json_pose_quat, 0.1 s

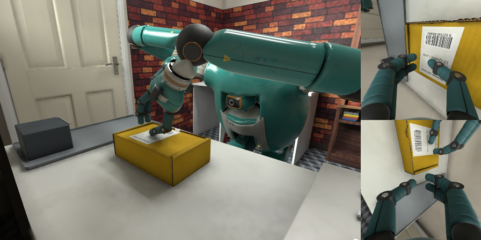R 483 -102 136, 67 7 -74, 74 0 67, 18, tips 0 -18 145, 12 17 147, -12 17 147. L 590 -23 95, 2 -64 -77, -2 77 -64, 22, tips 0 23 147, 12 -16 147, -12 -16 146. Base. Camera 882 371 252, -69 -66 -30, -69 72 -2
{"right": {"position": [0.483, -0.102, 0.136], "rotation": [0.233, 0.650, 0.668, 0.276], "gripper": 0.018, "thumb": [0.000, -0.018, 0.145], "index": [0.012, 0.017, 0.147], "middle": [-0.012, 0.017, 0.147]}, "left": {"position": [0.590, -0.023, 0.095], "rotation": [0.007, -0.011, 0.940, -0.340], "gripper": 0.022, "thumb": [0.000, 0.023, 0.147], "index": [0.012, -0.016, 0.147], "middle": [-0.012, -0.016, 0.146]}, "base": [0.000, 0.000, 0.000]}

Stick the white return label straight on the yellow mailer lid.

{"right": {"position": [0.485, -0.141, 0.145], "rotation": [0.129, 0.676, 0.692, 0.217], "index": [0.012, 0.016, 0.147]}, "left": {"position": [0.587, -0.023, 0.090], "rotation": [0.003, -0.012, 0.941, -0.338], "gripper": 0.024, "thumb": [0.000, 0.024, 0.148], "index": [0.012, -0.016, 0.146], "middle": [-0.012, -0.016, 0.147]}}
